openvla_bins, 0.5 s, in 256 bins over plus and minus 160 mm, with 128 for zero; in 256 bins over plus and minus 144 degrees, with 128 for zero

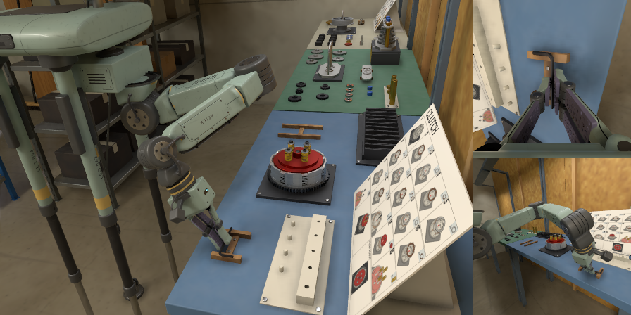R -33 184 867, 55 79 27, -78 37 50, 5. Base. Camera 605, -8 -87 -49

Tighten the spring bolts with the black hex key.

128 116 124 127 127 128 0 128 128 128
